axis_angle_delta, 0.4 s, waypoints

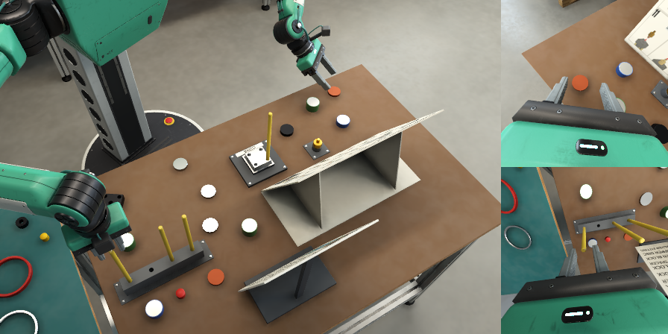R 606 -457 233, -1 0 -100, 34 94 0, 32. L 582 394 62, 67 24 -70, 35 -94 1, 64. Camera 1061 -548 1080, -36 42 -83, 76 65 0

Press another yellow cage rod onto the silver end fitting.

right position: -0.1 0.0 -1.5
left position: 0.0 0.0 0.0
